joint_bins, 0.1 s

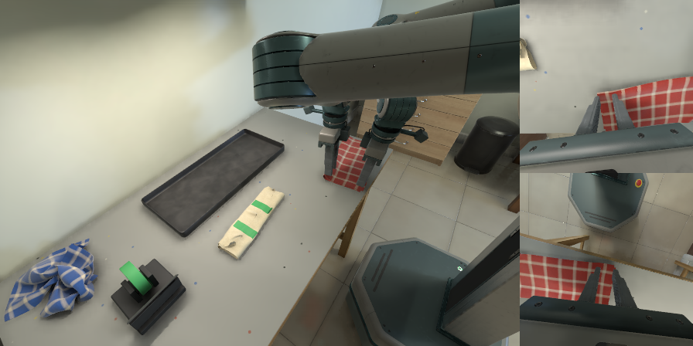R joints 72 -2 -110 112 -118 83 -67, 368 110 818, 9 0 -100, -12 99 -1, 29. L joints 84 29 -118 113 77 -65 -85, 472 122 819, -9 0 -100, 13 -99 -1, 29. Torso joints 774. Base. Camera 252 743 1378, 48 -56 -67, -79 -62 -5

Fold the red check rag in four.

127 128 127 126 126 127 127 57 126 127 128 126 127 129 128 58 128 128 128 128
